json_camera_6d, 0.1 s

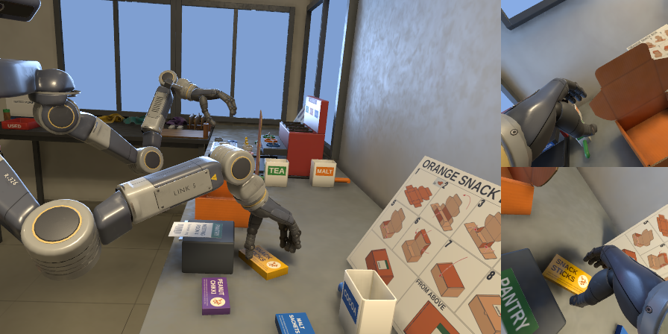R 38 180 802, -6 97 25, 83 -9 55, 81, tips 15 -1 125, 21 95 125, 4 95 125, -13 95 122, -28 96 106. L -97 -172 1242, 48 88 -5, -85 47 22, 62, tips 15 -8 125, 21 -86 126, 4 -86 126, -12 -86 121, -27 -88 109. Base. Camera 1204, 6 -97 -25
{"right": {"position": [0.038, 0.180, 0.802], "rotation": [-0.556, -0.241, 0.795, 0.829, -0.092, 0.552], "gripper": 0.081, "thumb": [0.015, -0.001, 0.125], "index": [0.021, 0.095, 0.125], "middle": [0.004, 0.095, 0.125], "ring": [-0.013, 0.095, 0.122], "little": [-0.028, 0.096, 0.106]}, "left": {"position": [-0.097, -0.172, 1.242], "rotation": [-0.219, 0.068, -0.973, -0.852, 0.473, 0.225], "gripper": 0.062, "thumb": [0.015, -0.008, 0.125], "index": [0.021, -0.086, 0.126], "middle": [0.004, -0.086, 0.126], "ring": [-0.012, -0.086, 0.121], "little": [-0.027, -0.088, 0.109]}, "base": [0.000, 0.000, 0.000]}

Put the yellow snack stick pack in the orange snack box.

{"right": {"position": [0.038, 0.190, 0.805], "rotation": [-0.549, -0.242, 0.800, 0.834, -0.089, 0.545], "gripper": 0.059, "thumb": [0.015, 0.010, 0.125], "index": [0.021, 0.081, 0.125], "middle": [0.004, 0.083, 0.125], "ring": [-0.013, 0.084, 0.122], "little": [-0.027, 0.087, 0.110]}, "left": {"position": [-0.097, -0.172, 1.242], "rotation": [-0.219, 0.067, -0.973, -0.852, 0.473, 0.224], "gripper": 0.062, "thumb": [0.015, -0.008, 0.125], "index": [0.021, -0.086, 0.126], "middle": [0.004, -0.086, 0.126], "ring": [-0.012, -0.086, 0.121], "little": [-0.027, -0.088, 0.109]}, "base": [0.000, 0.000, 0.000]}
